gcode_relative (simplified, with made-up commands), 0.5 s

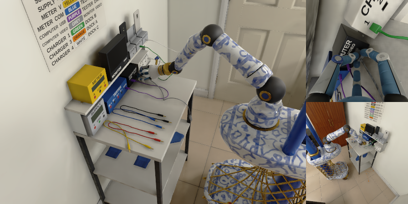R 761 -173 865, 92 1 -40, -40 0 -92, 8, tips 0 -3 145, 16 8 146, -14 7 145. Base. Camera 180 912 1749, 31 -67 -67, -92 -38 -4

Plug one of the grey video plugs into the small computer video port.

G91 G1 X4.0 Y0.0 Z-0.3 A0.0 B0.0 C0.0 S0.0
M100 (index) -1.1 0.4 -1.0
